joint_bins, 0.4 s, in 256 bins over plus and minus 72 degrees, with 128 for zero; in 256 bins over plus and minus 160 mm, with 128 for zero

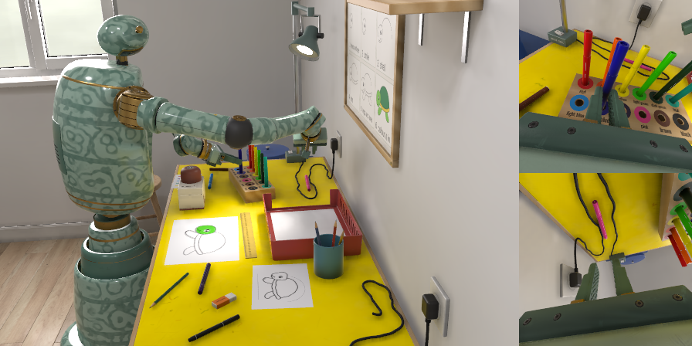R joints 87 43 -79 66 134 -67 142, 669 -221 160, 28 64 -71, -92 40 0, 23. L joints 63 15 -97 115 23 -117 130, 480 -14 92, 90 -11 -43, -13 -99 -1, 11. Torso joints 250. Base. Camera -195 -1879 769, 35 87 -35, 92 -39 -4

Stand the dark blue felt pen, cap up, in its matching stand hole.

128 128 128 128 128 128 128 54 128 127 124 123 125 132 131 1 128 128 128 128
